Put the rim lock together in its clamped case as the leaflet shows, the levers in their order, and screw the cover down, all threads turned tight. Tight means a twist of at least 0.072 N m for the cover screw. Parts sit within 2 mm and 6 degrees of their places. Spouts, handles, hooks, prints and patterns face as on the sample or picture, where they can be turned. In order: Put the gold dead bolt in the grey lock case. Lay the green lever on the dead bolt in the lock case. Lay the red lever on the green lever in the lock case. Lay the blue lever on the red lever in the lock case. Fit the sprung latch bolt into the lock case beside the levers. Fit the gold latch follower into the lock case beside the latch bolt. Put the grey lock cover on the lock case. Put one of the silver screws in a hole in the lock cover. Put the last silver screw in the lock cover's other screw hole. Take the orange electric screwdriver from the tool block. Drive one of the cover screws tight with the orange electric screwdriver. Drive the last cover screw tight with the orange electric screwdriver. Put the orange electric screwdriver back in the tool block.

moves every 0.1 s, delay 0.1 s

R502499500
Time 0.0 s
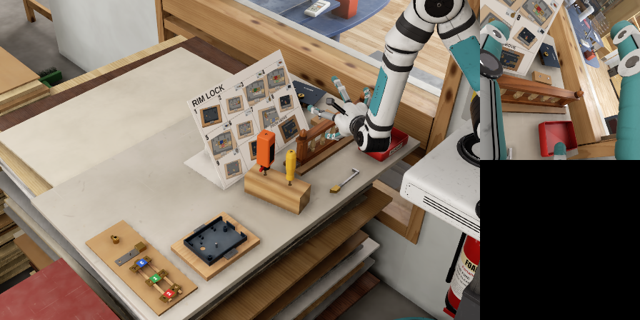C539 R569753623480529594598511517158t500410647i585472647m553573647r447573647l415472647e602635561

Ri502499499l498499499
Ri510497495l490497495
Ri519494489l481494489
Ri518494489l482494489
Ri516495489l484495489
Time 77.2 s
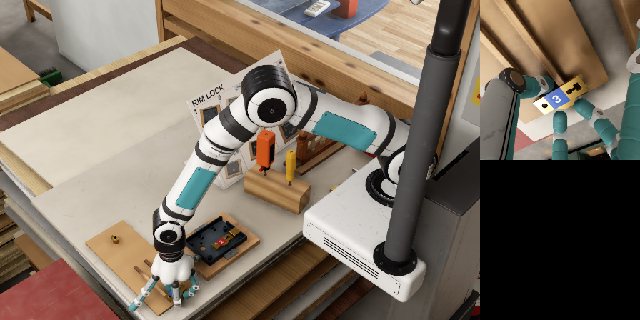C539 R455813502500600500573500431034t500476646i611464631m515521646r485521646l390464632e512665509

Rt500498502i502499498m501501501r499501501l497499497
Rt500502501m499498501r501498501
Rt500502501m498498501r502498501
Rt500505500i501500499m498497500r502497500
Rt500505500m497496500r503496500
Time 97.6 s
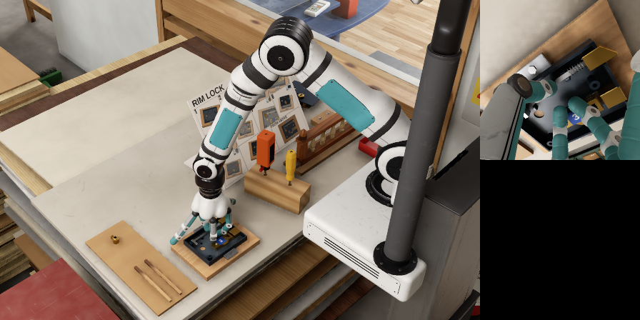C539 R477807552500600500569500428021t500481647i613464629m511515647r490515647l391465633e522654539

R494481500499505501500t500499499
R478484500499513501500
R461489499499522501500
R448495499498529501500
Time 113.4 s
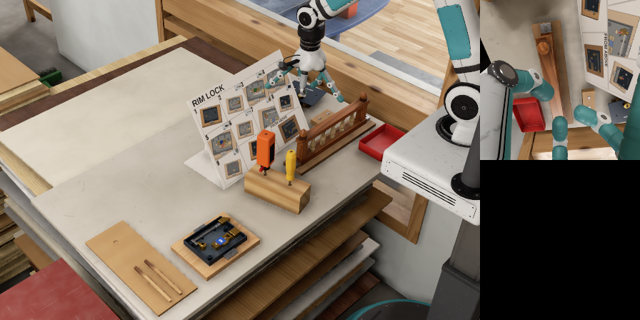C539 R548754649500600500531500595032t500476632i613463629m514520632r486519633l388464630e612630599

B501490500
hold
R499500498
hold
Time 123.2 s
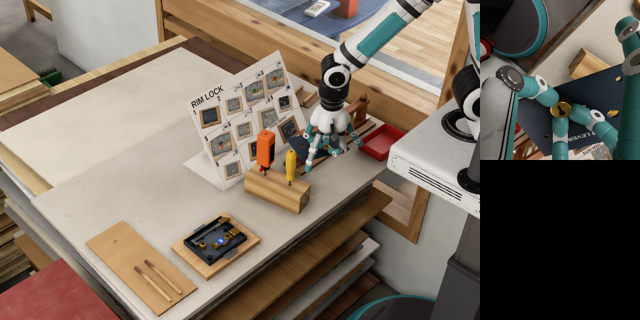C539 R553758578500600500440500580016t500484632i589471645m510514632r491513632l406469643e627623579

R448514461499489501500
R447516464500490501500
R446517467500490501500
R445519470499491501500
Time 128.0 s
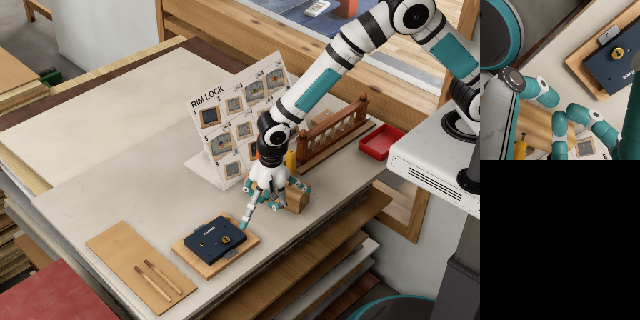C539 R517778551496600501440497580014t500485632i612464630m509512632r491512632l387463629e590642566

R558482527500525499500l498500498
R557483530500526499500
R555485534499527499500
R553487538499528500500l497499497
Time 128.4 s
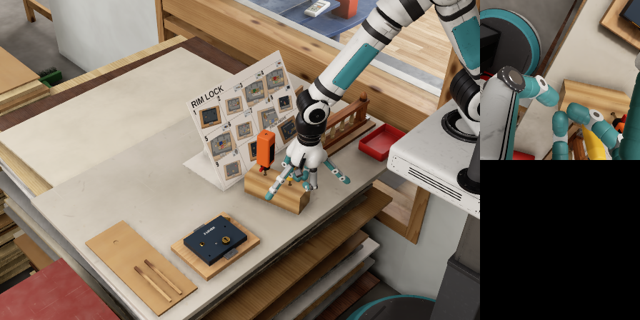C539 R541770562497600501473498596015t500484632i612464629m509512633r491513632l389464631e609629572

R550489542500528499500
R547491545500529499500
R542493549500529499500
R539494552500529499500
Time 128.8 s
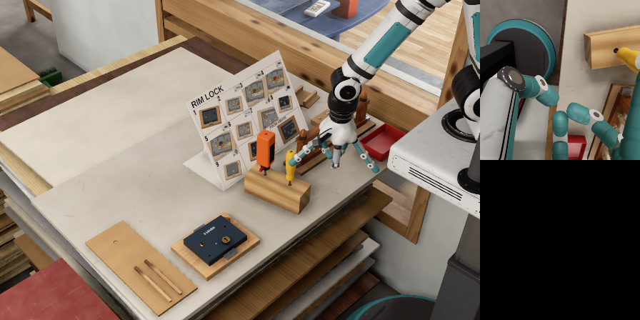C539 R562765580497600500514500599015t500484632i612464629m509512633r491513633l388464630e628622579

R534496556500530499500
R530498559500530499500
R526500561500529499500
R522501563501528499500
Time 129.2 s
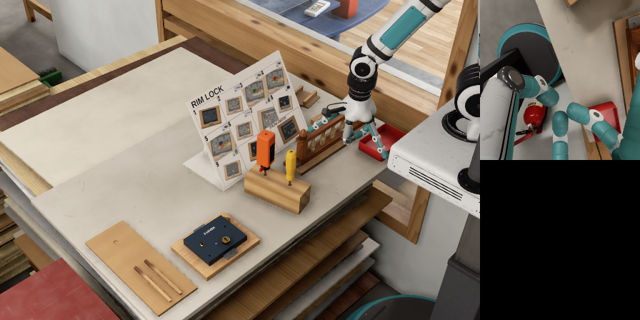C539 R577763603498600500555501584015t500484632i612464629m509512633r491513633l388464630e637621582

R517503565501528499500
R513505566501528499500
R508507567501528499500
R505508567501527499500
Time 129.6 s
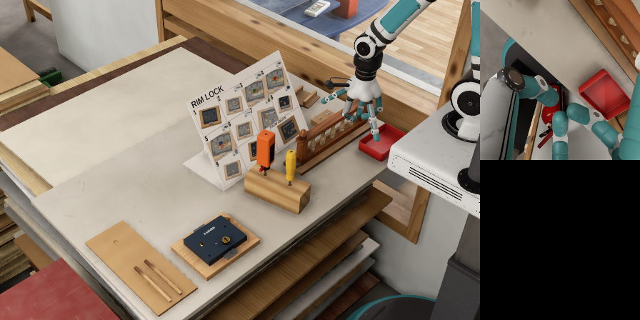C539 R584765629499600500584501554015t500484632i612464629m509512633r491513633l388464630e634622589

R501510566501526500500
R497513566501525500500
R493516565501524499500
R491518564500523499500
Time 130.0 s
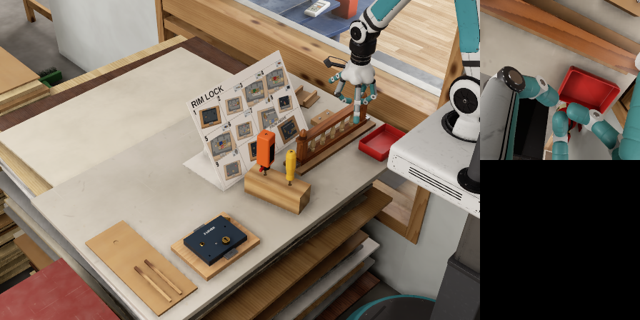C539 R584770660499600500599501514015t500484632i612464629m509512633r491513633l388464630e623630611

R488521563501522500500
R486525560501521500500
R485531555501519500500
R486538550501517500500
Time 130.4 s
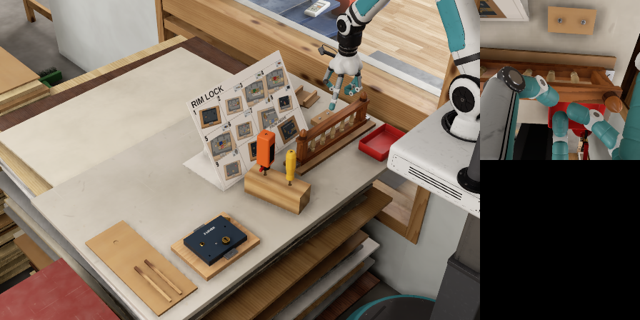C539 R579778682500600499599500485015t500484632i612464629m509512633r491513633l388464630e617640625

R489546537501513500500
R492551524501508500500
R496544511
R499533503
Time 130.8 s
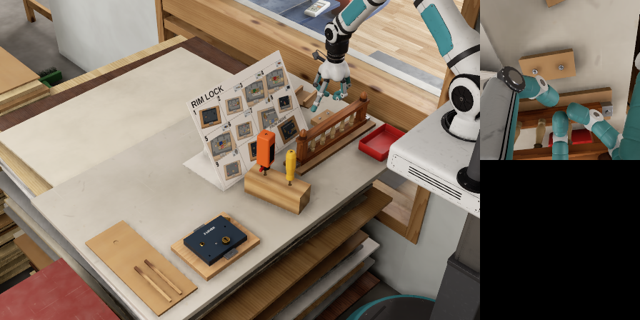C539 R574796699501600499594499466015t500484632i613464629m509512633r491513633l388464630e609658640

R500517500
R500505500501500501500
R500500500
hold
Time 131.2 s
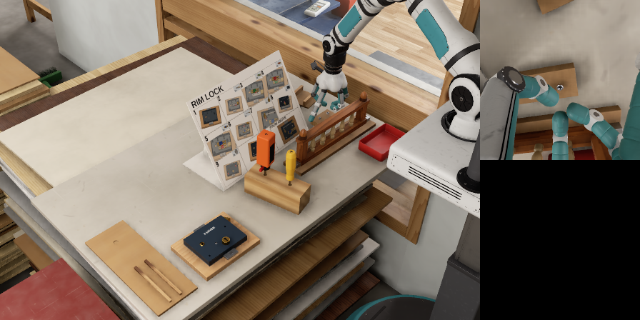C539 R573805700500600500594500466015t500484632i612464629m509512633r491513633l388464630e608664644

hold
hold
R500508500
R500517501
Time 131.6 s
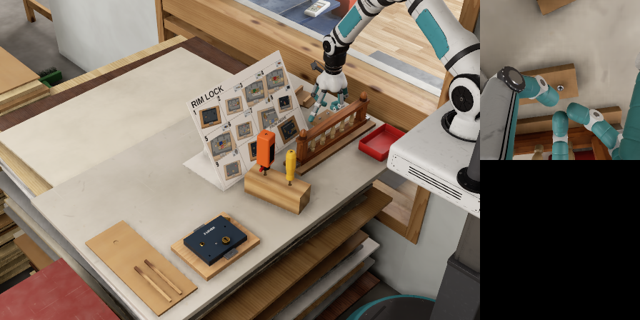C539 R573806700500600500594500466015t500484632i613464629m509512633r491513633l388464630e608664644

R500519501
R501515500
R501508499
hold
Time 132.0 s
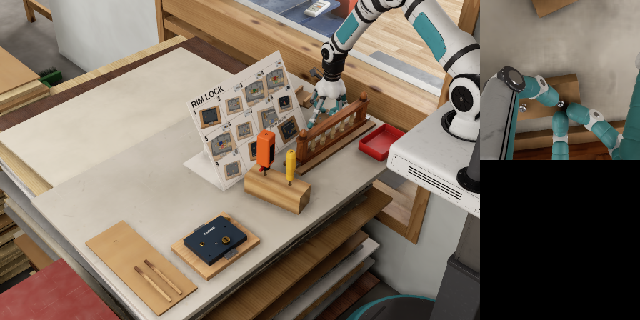C539 R573813700500600500594500466015t500484632i612464629m509512633r491513633l388464630e606670646

hold
hold
Rt500503500m498497500r502497500l499500499
Rt500505500m497496500r503496500
Rm497496500r503496500
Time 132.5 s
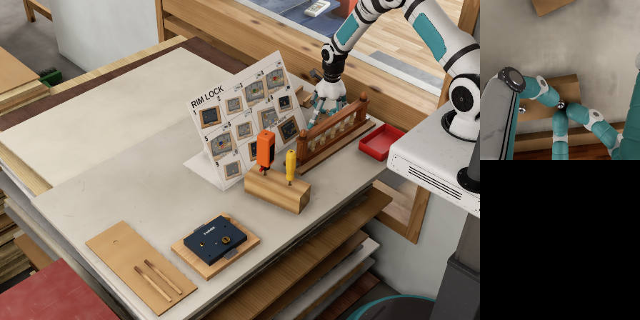C539 R573813700500600500594500466013t500486632i612464629m509511633r492512633l389464631e606670646

Rt500505500m497496500r503496500l498499498
Rt500505500m496496499r503496499
Rt500499500m499500499r503495500
Rt500501499m498498498r502498498
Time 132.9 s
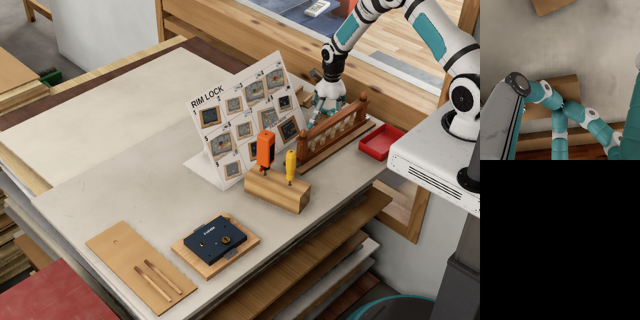C539 R573813700500600500594500466004t500490633i613464629m506508634r494508634l388464630e606670646

Rt500504496i497501503m497496496r502498497l501500501
Ri494502505l503501503
Ri494502505r501499499l505502504
Ri494502505m498497498l505502504
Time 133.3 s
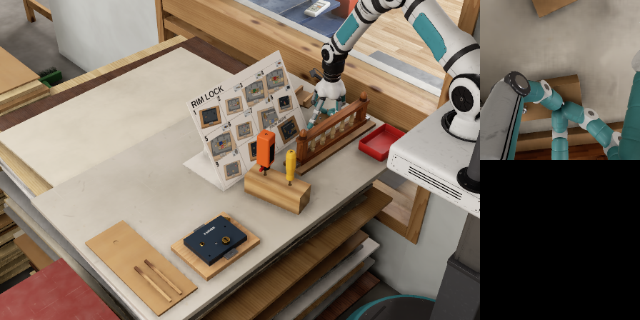C539 R573813700500600500594500466003t500490632i609465633m506508633r495507632l390464631e606670646

Rt500505497i494502505r501498499l505502504
Rt500506496i494502505m498496497l506502505
R501498500i494502504l506502505
R501495500i494502504l506502504
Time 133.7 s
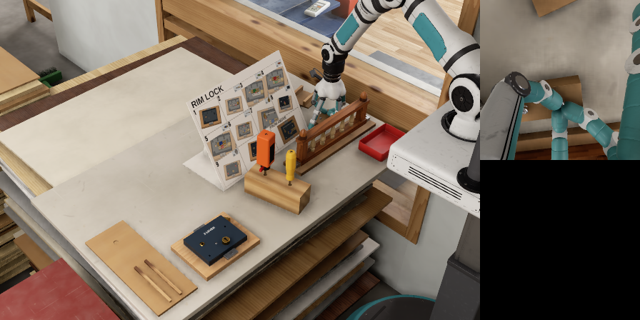C539 R573813700500600500594500466003t500490633i602467638m506508633r495507632l396466637e606670646

R501492500
R501489499i495502503l503501502
R501487499i495501503l505501503
R501484500
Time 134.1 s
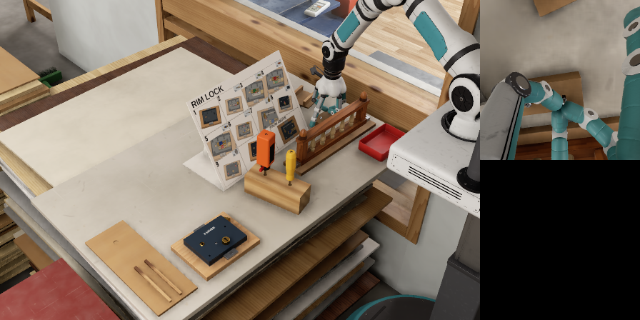C539 R573810700500600500594500466002t500491633i596469642m506507633r494507632l401468641e606668645

R500477499
R498467495500499500500
R493457488500497500500
R487450478500495500500
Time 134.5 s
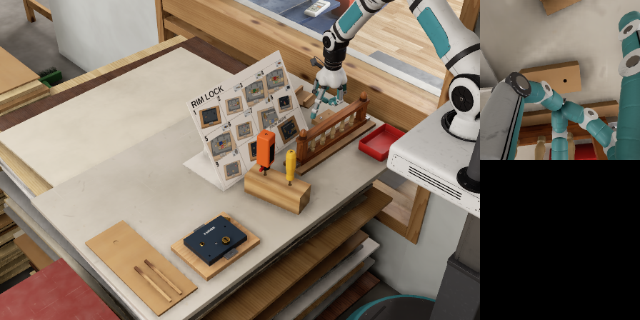C539 R572799699500600501594500467002t500491633i593469644m506507633r494507632l406469643e608661642

R481451468499493499500t500505495l501501501
R476456461499491499500t500506494
R473462457500490500500t500507494m497495497r502497498
R472467454500489500500m497495496l499500499
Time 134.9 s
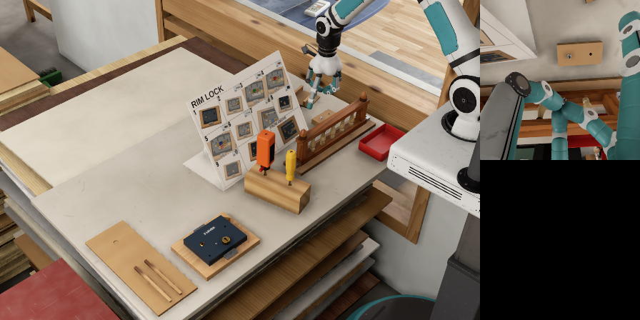C539 R564779685501600500597500477002t500491632i593469644m506507633r494507632l406470644e609647629

R471471452499489500500r502496498
R470475450499489500500
R469478449499488500500t500508493l502500501
R469481449499488500500
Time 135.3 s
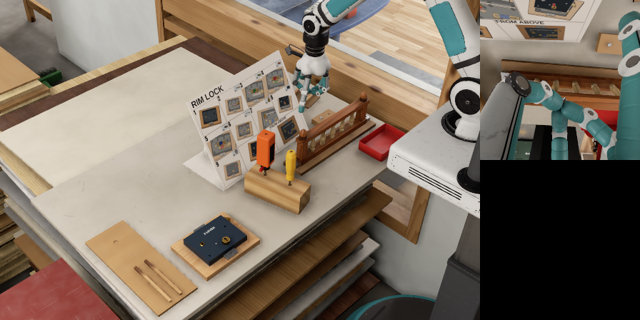C539 R551768664501600501600499494002t500491633i593469644m506507633r494507632l405470643e608638614

R469483449499488501500
R469485448499488501500
R468487447499488500500t500507493r501497498
R468489447500487500500r502497498
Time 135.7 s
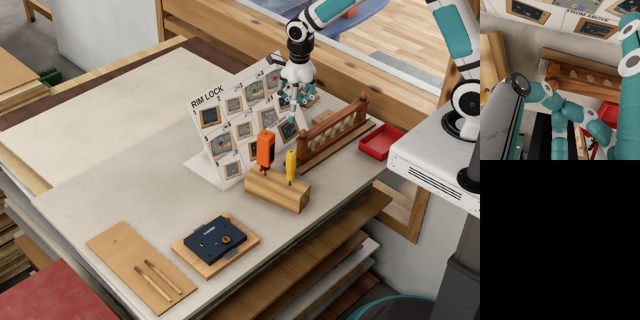C539 R535760638501600500599499514002t500491633i593469644m506507633r494507632l408470644e605634601

R468492447500487501500t500508493
R468493447499488501500
R468495447499488500500
R467498447499487500500
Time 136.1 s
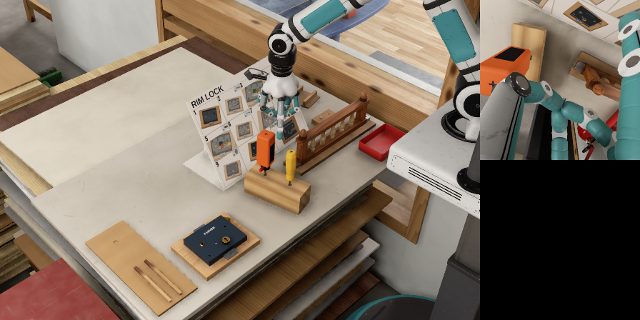C539 R523758618500600501595500530002t500491633i593469644m506507633r494507632l408470644e602634594

R467500447499487500500m498496497r501497499
R468502447499488501500m497495496r501497498
R468505447500488501500t500507494m498496497r501498499
R469508447500488501500t500508493r501497499
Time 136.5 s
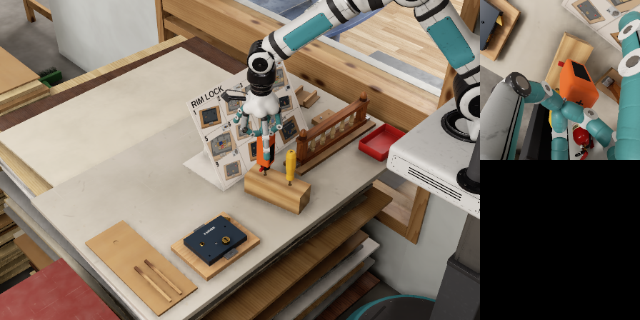C539 R509759595501600501588499547002t500491633i593469644m506507633r494507632l408470644e594638586

R469513448499488501500t500507493r501498499
R469517449499488501500r501497499
R471523451499488500500t500508492m497495496r502497498
R473530454500489500500
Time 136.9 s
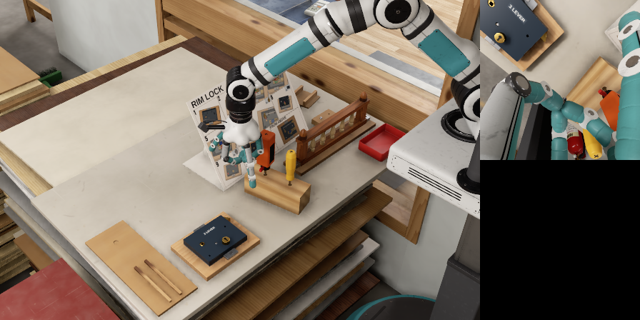C539 R495765573500600501578499562003t500491632i593469644m506507633r494507633l408470644e584647577

R477540462500491501500t500508493
R484549472499493501500
R491555484499496501500
R497557494
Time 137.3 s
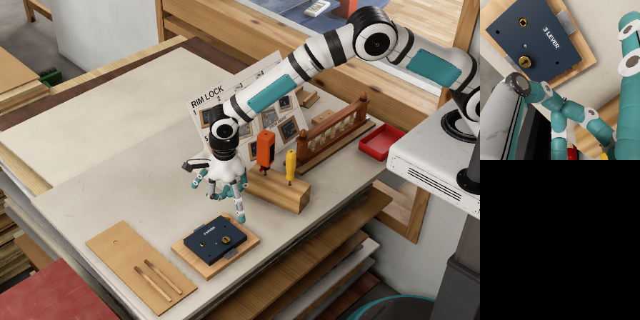C539 R486784558501600500570499572003t500491632i593469644m507507633r493507633l408470644e572663569

R501551500
R502538501
R502522501
R502508500
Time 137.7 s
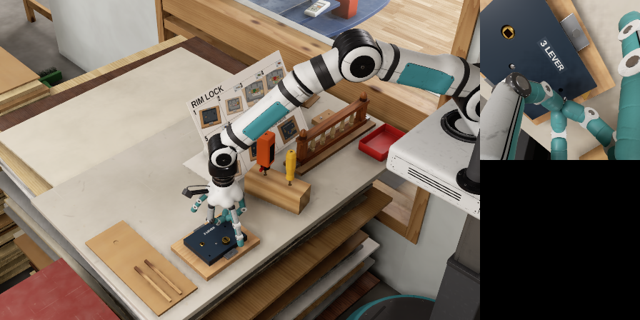C539 R485803557501600500570499572003t500491632i593469644m507507633r493507633l408470644e565676568

Rm495495495
hold
hold
R501499501t500506495m495495495r504499499
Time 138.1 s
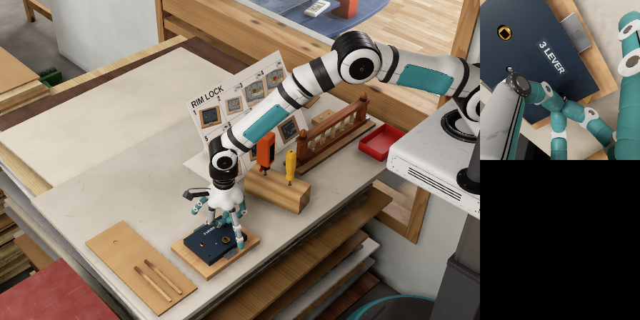C539 R486805557500600500570500572003t500492632i593469644m507508634r493507633l408470644e565678567

Rt500505495m496496495r503500499
R501499502
Rt500504496m495495495r503499499
Rm495495494
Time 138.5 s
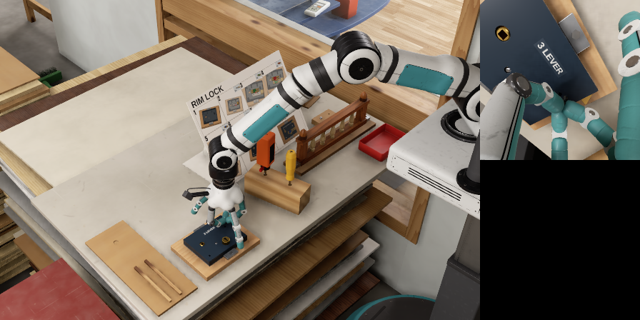C539 R485805558500600500570500572003t500493630i593469644m507509634r494508633l408470644e565678568

hold
Rt500502499m494494493r503498498
hold
R502499499499500496500
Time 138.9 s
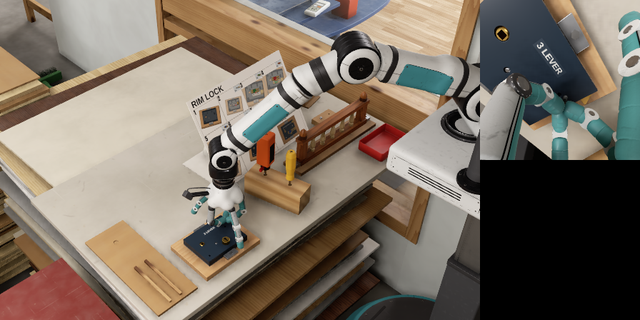C539 R485805558500600500570500572002t500493629i593469644m506509634r494508634l408470644e565678568

R502499498497500492500
R502500499497500490500
R502501499497500489500t500501500m495493492
R503501499496500489500
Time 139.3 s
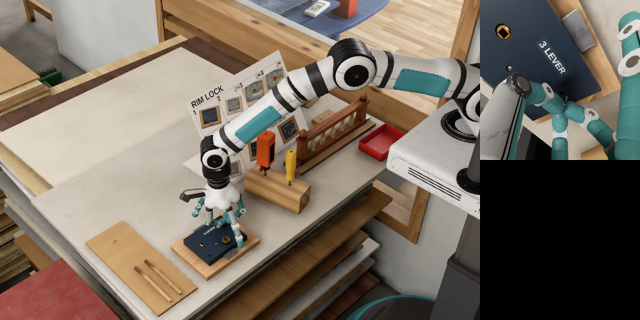C539 R486805557512599497569494572002t500493630i593469644m506509634r494508634l408470644e563683568

R503500498496500490500
R502499499498500494500
hold
hold
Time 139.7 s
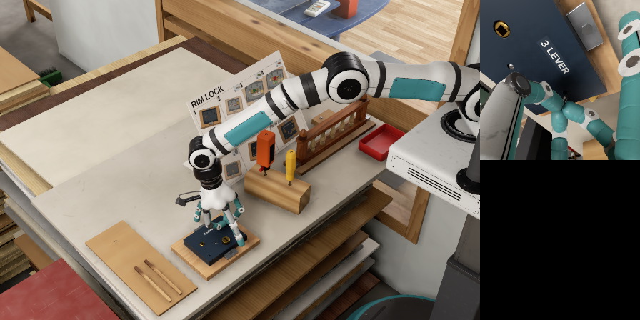C539 R486805556523597493568489572003t500491632i593469644m506509634r494507633l408470644e560693570

Rr503500499
R502499500
hold
R501500499
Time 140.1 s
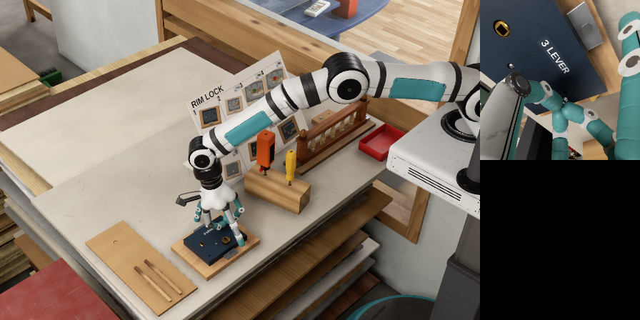C539 R487805556523597493568489572002t500491632i593469644m506508633r495507632l408470644e560693570

R500500498
R500501498
R500501500
R501501501
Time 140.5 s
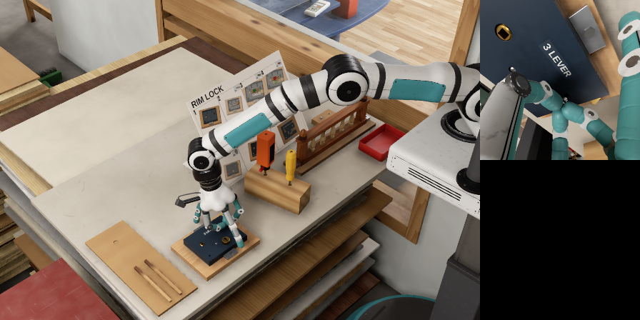C539 R486806556523597493568489572002t500491632i593469644m506508633r495507632l408470644e560694569

R502501501
R502501501
hold
R502500500t500504497m496494495r501500501
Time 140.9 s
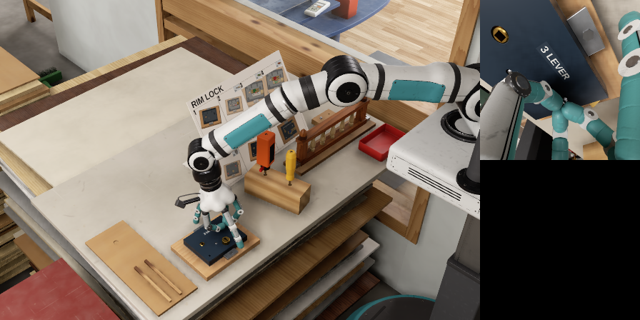C539 R486807556523597493568489572002t500491632i593469644m505508632r495507632l408470644e560695569

R502500500
hold
Rt500506495m496493494r501499500
Rr503496496
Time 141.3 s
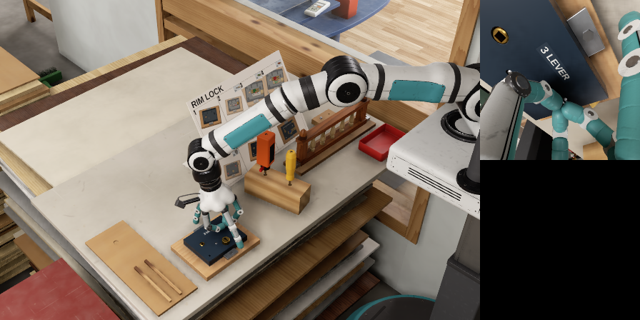C539 R486807556523597493568489572002t500491633i593469644m505508632r495507632l408470644e560695569

hold
R502499500t500505496m496494495r502497497
R501498500m497495496r502498498
R500498500t500505496
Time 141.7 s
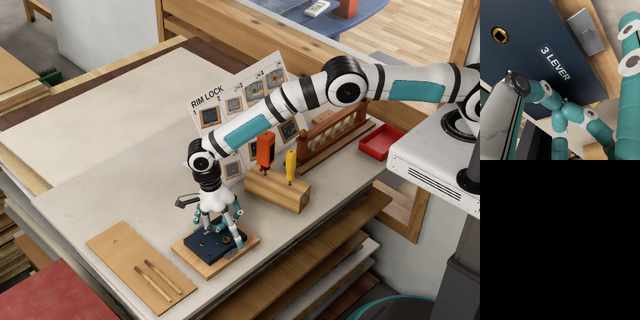C539 R486807556523597493568489572002t500490633i593469644m505507632r495506632l408470644e560695569

Rm498496497r501499499
R501499500
R502499500
R502500500t500504496l499500499
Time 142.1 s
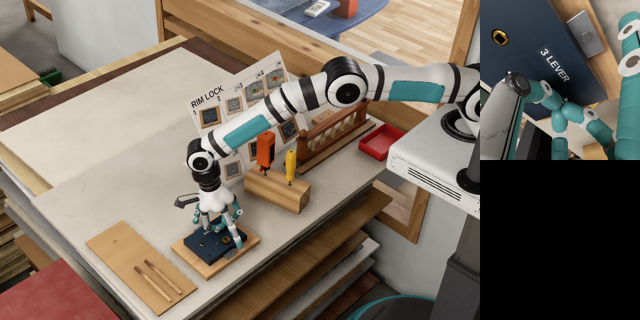C539 R485807556523597493568489572002t500490633i593469644m505507632r495506632l408470644e560696569

Ri501500499m499496497
hold
Rm499496498l501500500
Ri499501500l501500500
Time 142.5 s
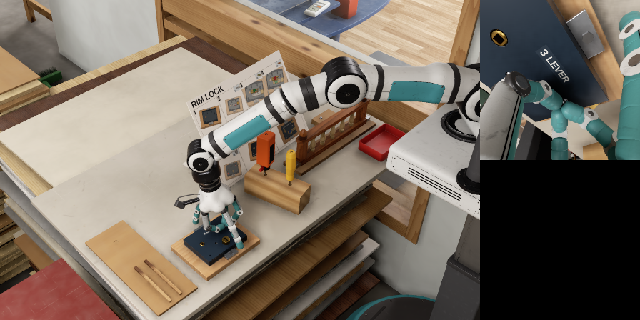C539 R485808556523597493568489572002t500490633i594469643m506508632r495506632l407470643e560696569

Rl500500499
hold
hold
R502498499i502499499m500497499r500499500l497499499
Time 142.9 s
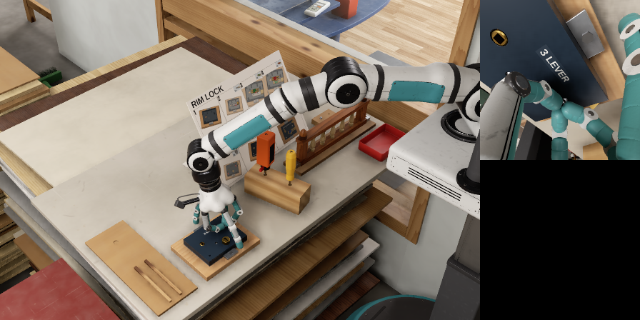C539 R485808556523597493568489572002t500490633i592470643m506508633r495506632l408470643e560696569

Rt500503497i504498498l495499498
R502499499i505498497l495499498
Ri505498497m499498498r501499499l496499498
hold
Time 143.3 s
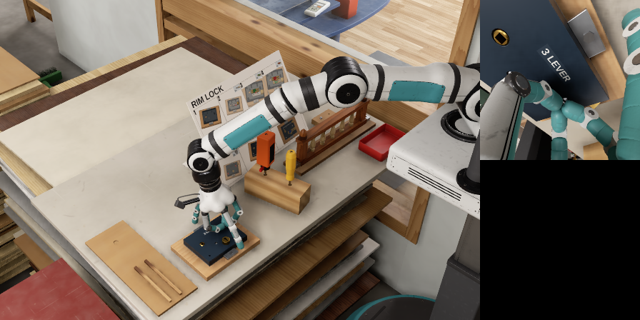C539 R486807556523597493568489572003t500491632i596469641m507507633r494507632l403469641e560696569

hold
R502498500501500502500
R503498500501500504500
R503498500502499506500
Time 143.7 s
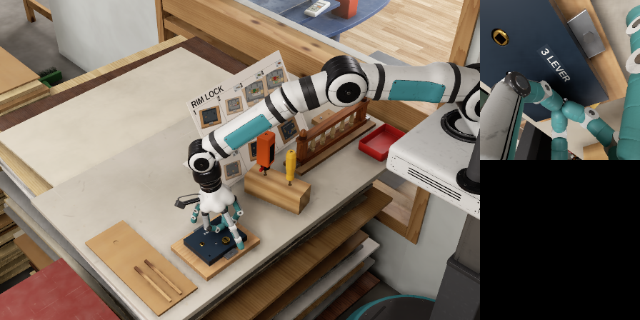C539 R486807556521598494569489572003t500491632i599468640m507507633r494507632l402468640e560695569

R503498501502499508500
R503498502503500509500
R503498502503500509500
R503498502502500508500
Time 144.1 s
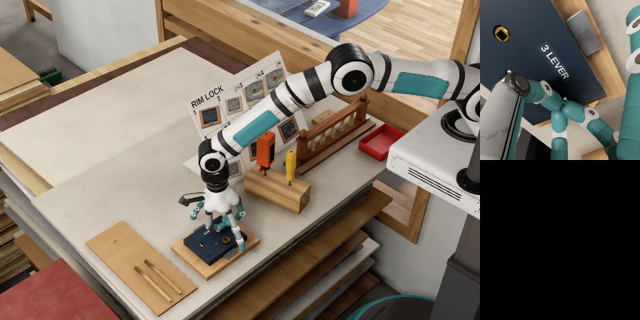C539 R486807556510599497569495572003t500491632i599468640m507507633r494507632l402468640e562686568

R502498502502499507500
R502499501502499506500t500503498m498498499r502499498
R502499500501500504500
hold
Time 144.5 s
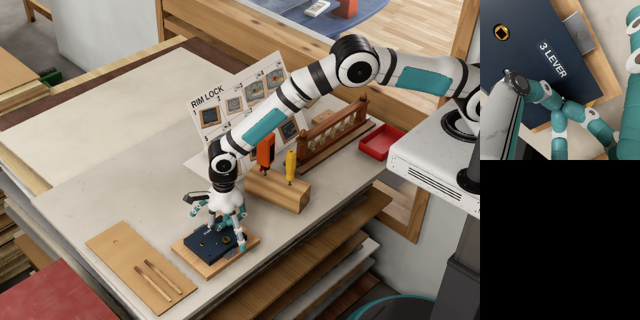C539 R486807557501600500569500573003t500490632i599468640m507508633r494507632l402468640e564680567

Rm497498498r502499499
hold
R502499500t500504497i499500501l501500500
Ri499501501l501500501
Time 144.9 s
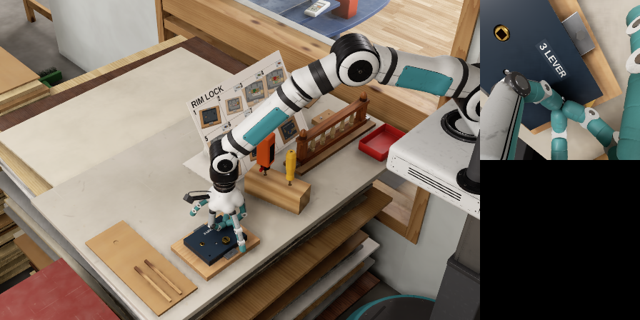C539 R486807557500600500569500572003t500490632i599468640m507508633r494507632l402468640e564679567

Ri498501501m497497497l501500501
R501499501i498501501l501500501
R501499502l502501501
R501500502i499500501
